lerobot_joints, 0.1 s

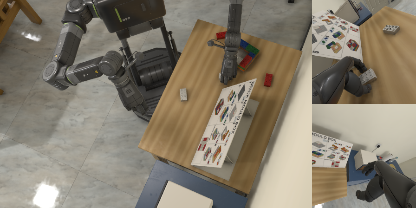R joints 96 28 -62 96 69 -96 46, 510 -81 447, 0 0 -100, 97 26 0, 54, tips 15 12 124, 23 81 125, 6 81 125, -10 40 66, -22 39 59. L joints -17 60 -9 113 55 -41 -4, 341 339 22, 0 0 -100, -89 46 0, 44, tips 15 -17 124, 23 -76 125, 6 -76 125, -10 -40 66, -21 -39 60. Torso joints 354. Base. Camera 1061 42 1801, -36 -4 -93, 27 95 -15
{"right_j1.pos": 95.7, "right_j2.pos": 28.4, "right_j3.pos": -62.4, "right_j4.pos": 95.6, "right_j5.pos": 68.5, "right_j6.pos": -95.6, "right_j7.pos": 46.2, "right_grip.pos": 57, "right_thumb_x.pos": 14.8, "right_thumb_y.pos": 12.0, "right_thumb_z.pos": 124.3, "right_index_x.pos": 23.5, "right_index_y.pos": 81.3, "right_index_z.pos": 125.1, "right_middle_x.pos": 5.8, "right_middle_y.pos": 81.3, "right_middle_z.pos": 125.3, "right_ring_x.pos": -9.8, "right_ring_y.pos": 40.2, "right_ring_z.pos": 66.0, "right_little_x.pos": -21.6, "right_little_y.pos": 39.4, "right_little_z.pos": 59.4, "left_j1.pos": -17.3, "left_j2.pos": 60.4, "left_j3.pos": -8.6, "left_j4.pos": 112.8, "left_j5.pos": 55.0, "left_j6.pos": -41.0, "left_j7.pos": -4.0, "left_grip.pos": 46, "left_thumb_x.pos": 15.3, "left_thumb_y.pos": -17.5, "left_thumb_z.pos": 124.4, "left_index_x.pos": 23.5, "left_index_y.pos": -76.4, "left_index_z.pos": 125.1, "left_middle_x.pos": 6.2, "left_middle_y.pos": -76.5, "left_middle_z.pos": 125.3, "left_ring_x.pos": -10.0, "left_ring_y.pos": -40.1, "left_ring_z.pos": 66.0, "left_little_x.pos": -21.2, "left_little_y.pos": -38.8, "left_little_z.pos": 59.7, "t1.pos": 354.0, "forward.pos": 0.0, "left.pos": 0.0, "turn_left.pos": 0.0}

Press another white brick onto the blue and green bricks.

{"right_j1.pos": 95.7, "right_j2.pos": 28.4, "right_j3.pos": -62.4, "right_j4.pos": 95.6, "right_j5.pos": 68.5, "right_j6.pos": -95.6, "right_j7.pos": 46.2, "right_grip.pos": 56, "right_thumb_x.pos": 15.3, "right_thumb_y.pos": 11.8, "right_thumb_z.pos": 124.2, "right_index_x.pos": 23.5, "right_index_y.pos": 81.5, "right_index_z.pos": 125.1, "right_middle_x.pos": 6.1, "right_middle_y.pos": 81.0, "right_middle_z.pos": 125.0, "right_ring_x.pos": -9.9, "right_ring_y.pos": 40.2, "right_ring_z.pos": 65.8, "right_little_x.pos": -21.7, "right_little_y.pos": 39.5, "right_little_z.pos": 59.3, "left_j1.pos": -17.3, "left_j2.pos": 60.5, "left_j3.pos": -8.6, "left_j4.pos": 112.8, "left_j5.pos": 55.0, "left_j6.pos": -41.0, "left_j7.pos": -4.0, "left_grip.pos": 27, "left_thumb_x.pos": 15.3, "left_thumb_y.pos": -28.2, "left_thumb_z.pos": 124.4, "left_index_x.pos": 23.5, "left_index_y.pos": -66.7, "left_index_z.pos": 125.1, "left_middle_x.pos": 6.2, "left_middle_y.pos": -66.2, "left_middle_z.pos": 125.3, "left_ring_x.pos": -10.0, "left_ring_y.pos": -40.2, "left_ring_z.pos": 66.0, "left_little_x.pos": -21.0, "left_little_y.pos": -38.8, "left_little_z.pos": 59.7, "t1.pos": 354.0, "forward.pos": -0.1, "left.pos": -0.1, "turn_left.pos": 0.0}
